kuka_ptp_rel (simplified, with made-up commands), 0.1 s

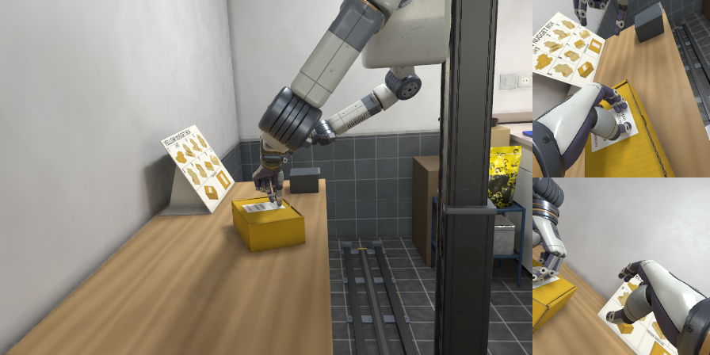R joints -19 44 -13 91 -11 35 44, 443 -270 992, 60 47 -64, 51 40 77, 73, tips 15 3 125, 24 90 126, 6 91 125, -10 41 66, -21 39 59. L joints 36 21 -85 90 32 -39 21, 392 -68 895, -8 -6 -100, -53 85 0, 27, tips 14 -26 125, 24 -68 125, 6 -67 125, -10 -40 66, -21 -39 59. Torso joints 937. Base. Camera 109 1154 1275, 24 -94 -24, -97 -23 -7

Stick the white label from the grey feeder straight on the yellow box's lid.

R: PTP_REL {A1 0.11, A2 0.02, A3 -0.01, A4 -0.29, A5 0.04, A6 0.24, A7 0.08}
L: PTP_REL {A1 0.04, A2 -0.21, A3 -0.01, A4 -0.19, A5 0.02, A6 -0.10, A7 0.00}
L: GRIP(26.7)
